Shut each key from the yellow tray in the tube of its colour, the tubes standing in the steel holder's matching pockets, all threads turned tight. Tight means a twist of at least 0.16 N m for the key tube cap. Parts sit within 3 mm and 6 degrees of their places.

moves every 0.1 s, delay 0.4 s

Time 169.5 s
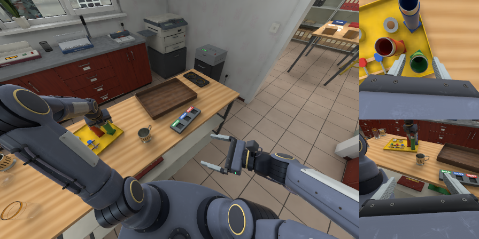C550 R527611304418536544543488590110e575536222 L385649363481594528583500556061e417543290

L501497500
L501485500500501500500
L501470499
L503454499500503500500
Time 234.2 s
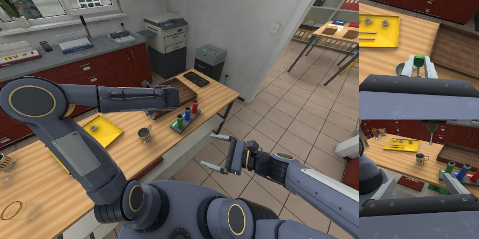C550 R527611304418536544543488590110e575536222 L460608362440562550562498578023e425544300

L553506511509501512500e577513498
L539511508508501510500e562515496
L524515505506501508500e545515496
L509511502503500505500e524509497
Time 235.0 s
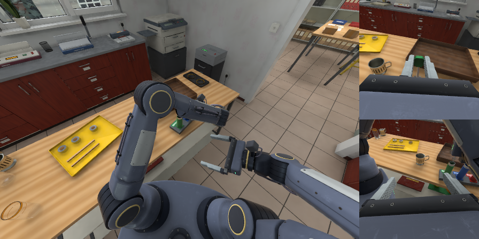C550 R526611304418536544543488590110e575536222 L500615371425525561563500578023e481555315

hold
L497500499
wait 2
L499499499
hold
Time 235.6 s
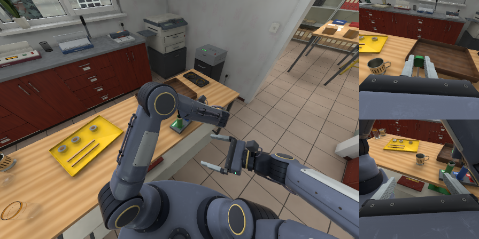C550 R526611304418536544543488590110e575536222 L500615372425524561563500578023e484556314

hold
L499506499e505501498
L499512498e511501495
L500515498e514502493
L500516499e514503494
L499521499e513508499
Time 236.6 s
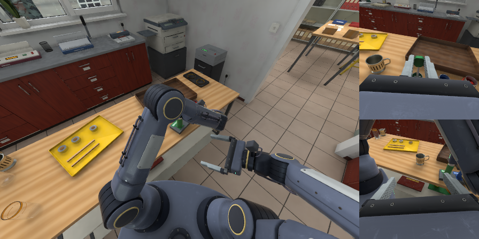C550 R526611304418536544543488590110e575536222 L499622371425524561563500578023e489556312

L499514498
L500508499
hold
hold
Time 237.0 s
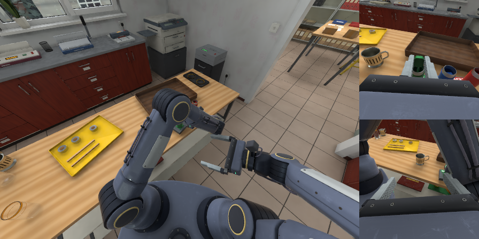C550 R526611304418536544543488590110e575536222 L499633371425524561563500578023e493562314

hold
L499499499500500500512
hold
hold
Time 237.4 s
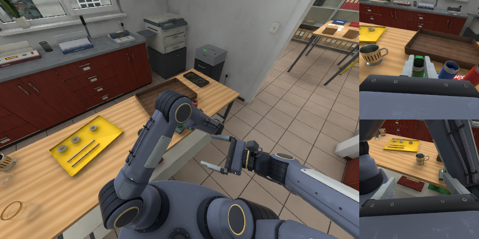C550 R526611304418536544543488590110e575536222 L500636371425524561563500578023e495564315

hold
hold
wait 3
L499492499499500499500
L499478499496501497500
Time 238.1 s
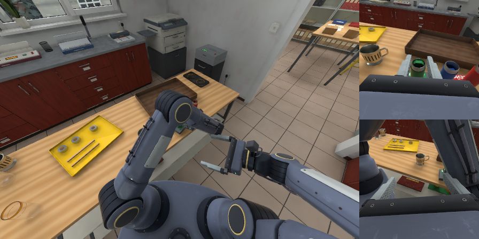C550 R526611304418536544543488590110e575536222 L500636371425524561563500578035e495564315

L487472499491502493500
L466476500485505486500
L447486501481507482500
L438493500481509479500
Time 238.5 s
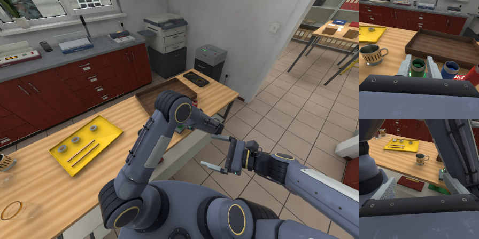C550 R526611304418536544543488590110e575536222 L499635371425524561563500578035e494563315

L438499500483509480500
L439501500484509481500
L439502500485510482500
L438502499486510483500
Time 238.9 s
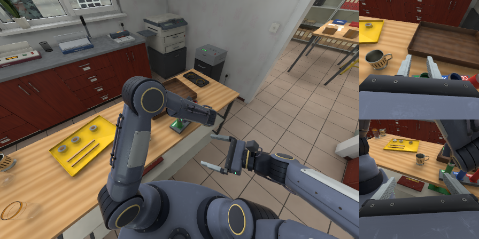C550 R526611304418536544543488590110e575536222 L488626372435548559568504573035e472548311

L437502498487510485504
L437503499488510487500
L438504499489510490507
L435506498490509492500
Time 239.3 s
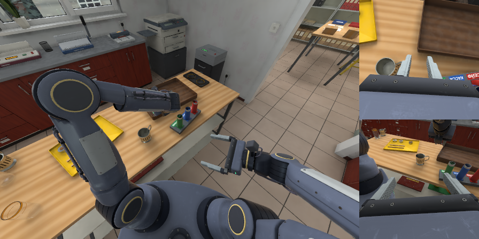C550 R527611304418536544543488590110e575536222 L463627372460576551578500563035e440538297

L436507498491509495504
L436508498491509497500
L435510497491509499504
L435511497491509501500e481513513
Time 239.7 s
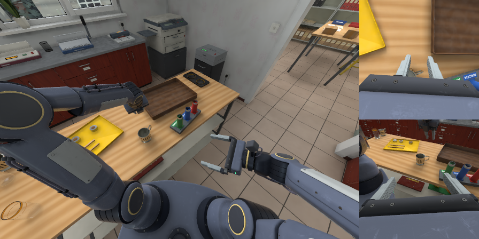C550 R527611304418536544543488590110e575536222 L437628372482590540585494552042e425537284

L436511497492508502506
L435511497492508503500
L435513496492508503504
L437515496492508503500
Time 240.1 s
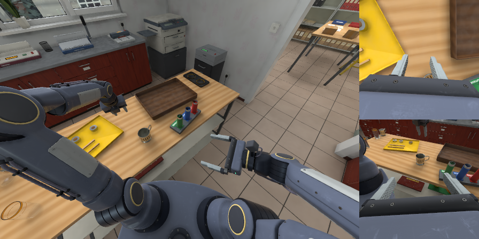C550 R527611304418536544543488590110e575536222 L410632371492595530591495542050e420539285

L439518496492508502505
L444520497492508501500
L452527497492509499500
L461535497492509497500
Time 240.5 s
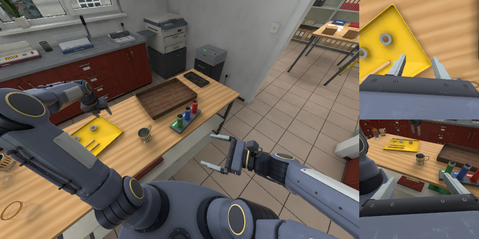C550 R527611304418536544543488590110e576536222 L383637370492598519595501531060e411547292

L475538497493508496500
L489535498494506496500
L499525498496503497503
L502511499499501499500
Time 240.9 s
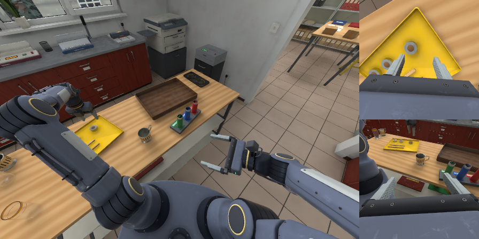C550 R527611304418536544543488590110e576536222 L360646369494599508598505519065e401560301

hold
hold
hold
hold
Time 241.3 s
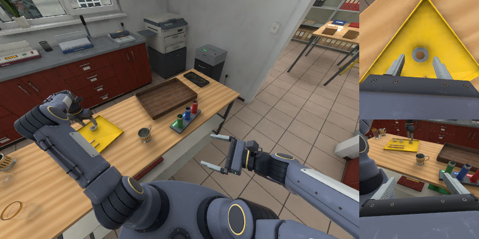C550 R527611304418536544543488590110e576536222 L353660369500600500599500510065e395574308

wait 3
L502498499
hold
L502498499
hold
hold
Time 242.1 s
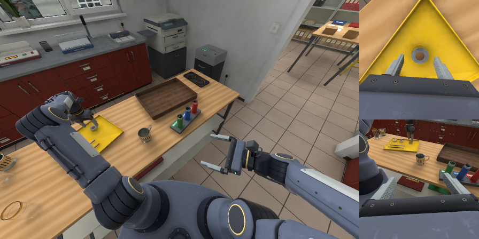C550 R527611304418536544543488590110e576536222 L353661369500600500599500510068e395574308

L500505499
L500511499
L501513499
L501512499
L500510499
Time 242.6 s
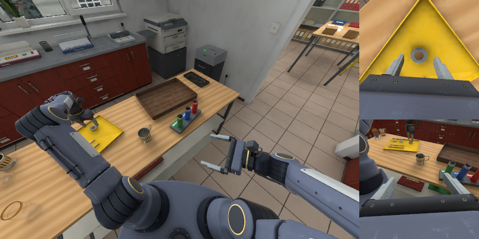C550 R527611304418536544543488590110e576536222 L354661369500600500599500510068e395574308

L500509498
L500505499
L501502499
hold
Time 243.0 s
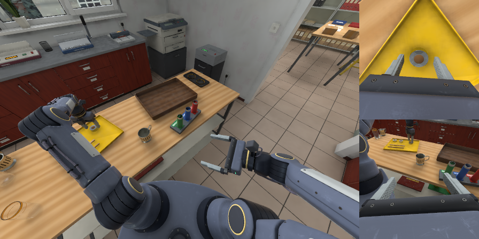C550 R527611304418536544543488590110e576536222 L354666369500600500600500510068e394576309

hold
L500498499500500501460
L501498499500500500460
L501498499500500500460
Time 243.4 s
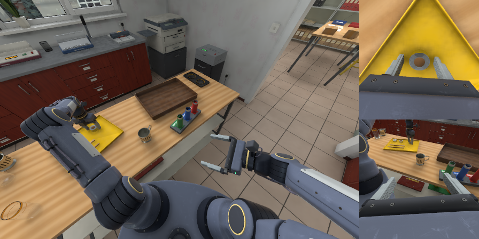C550 R527611304418536544543488590110e576536222 L354669368500600500599500510068e394577310

hold
L500499499500500500460
L501499499500500500460
L501497499500500500490
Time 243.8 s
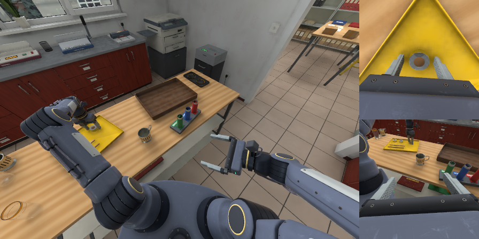C550 R527611304418536544543488590110e576536222 L354669368500600500599500510063e394577310

L501485499500498500490
L501469500501494500490
L506453500501486501500
L514446500502479500500
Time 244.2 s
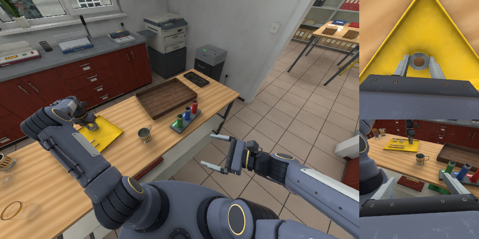C550 R527611304418536544543488590110e576536222 L354669368500600500599500510044e394577310

L531452501505476500500e518461482
L547461502507474500500
L558471503508475499500
L560477504509476498500
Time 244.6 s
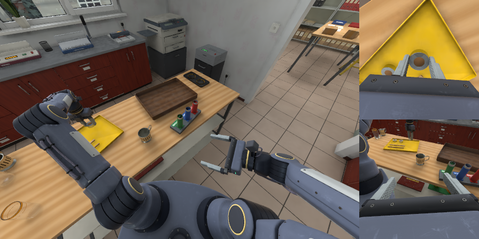C550 R527611304418536544543488590110e576536222 L355655369499600501597500524044e396572308

L561481503509476498500
L563482503509477497500
L563483504509478497500
L563484504509477496500
